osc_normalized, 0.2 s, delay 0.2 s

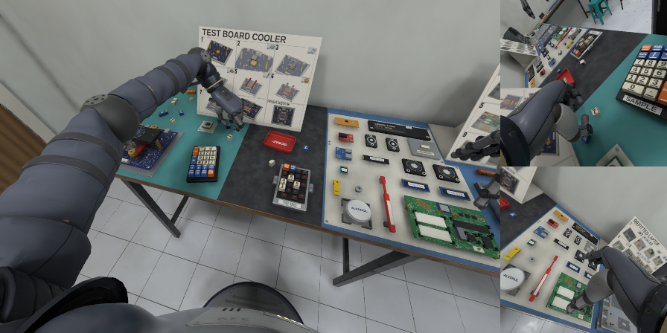R 400 -370 1038, 1 0 -100, 99 -17 1, 96, tips 15 -12 123, 21 106 124, 4 106 125, -13 107 122, -28 104 102. L 630 161 891, 0 0 -100, 37 93 0, 12, tips 17 -28 106, 18 -66 108, 7 -43 74, -10 -40 66, -21 -39 59. Base. Camera 125 12 1335, 61 10 -78, 16 -99 0

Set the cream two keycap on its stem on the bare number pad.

[0.000, 0.000, 0.000, 0.000, 0.000, 0.000, -1.00, 0.000, 0.000, 0.000, 0.000, 0.000, 0.000, 0.000, 0.000, 0.000, 0.000, 0.000, 0.000, 0.000, 0.000, 0.000, -0.015, -0.001, -0.106, 0.001, -0.006, -0.006, 0.78, 0.003, -0.013, 0.003, 0.000, 0.013, 0.000, 0.000, 0.000, 0.000, 0.000, 0.000, 0.000, 0.000, 0.000, 0.000, 0.000, 0.000, 0.000]
